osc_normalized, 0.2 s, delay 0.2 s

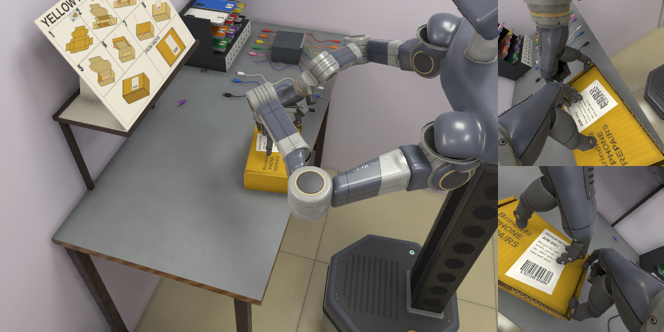R 481 -97 77, -2 0 -100, 100 9 -2, 40, tips 15 9 116, 15 85 117, 6 44 74, -10 40 66, -22 39 59. L 495 6 91, -1 16 -99, -6 99 16, 77, tips 15 -2 124, 21 -92 125, 6 -95 125, -12 -92 121, -28 -94 108. Base. Camera 319 954 1005, 17 -67 -73, -97 -23 -2

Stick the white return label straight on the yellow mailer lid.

[0.001, -0.002, -0.001, 0.000, 0.000, 0.000, 0.08, 0.000, 0.000, 0.000, 0.000, 0.000, 0.000, 0.000, 0.000, 0.000, 0.000, 0.000, 0.000, 0.000, 0.000, 0.000, -0.010, 0.144, -0.002, 0.000, 0.000, 0.000, -0.61, 0.000, 0.000, 0.000, 0.000, 0.000, 0.000, -0.008, 0.007, 0.000, 0.000, 0.000, 0.000, 0.000, 0.000, 0.000, 0.000, 0.000, 0.000]
